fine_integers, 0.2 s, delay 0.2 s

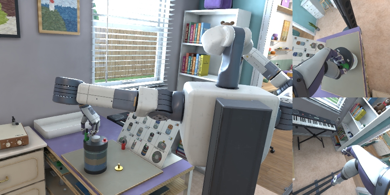R 605 -179 491, 0 0 -100, 100 0 0, 96, tips 15 -12 123, 21 106 124, 4 106 125, -13 107 122, -28 104 102. L 322 574 211, 7 24 -97, 25 93 26, 15, tips 19 -31 125, 24 -59 125, 6 -61 125, -10 -43 56, -22 -42 51. Camera -760 261 710, 97 2 -26, 4 -100 7
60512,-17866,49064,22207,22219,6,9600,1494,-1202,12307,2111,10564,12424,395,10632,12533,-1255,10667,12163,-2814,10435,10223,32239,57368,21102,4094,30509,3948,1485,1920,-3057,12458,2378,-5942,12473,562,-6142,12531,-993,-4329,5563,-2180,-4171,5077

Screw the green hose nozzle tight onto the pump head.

60576,-17878,49030,22234,22198,-3,9600,1492,-1200,12307,2113,10562,12425,393,10631,12533,-1256,10666,12164,-2815,10434,10224,32393,57369,21253,4020,30533,4009,1871,1969,-2953,12457,2327,-6094,12474,606,-6248,12533,-1025,-4272,5567,-2123,-4130,5117
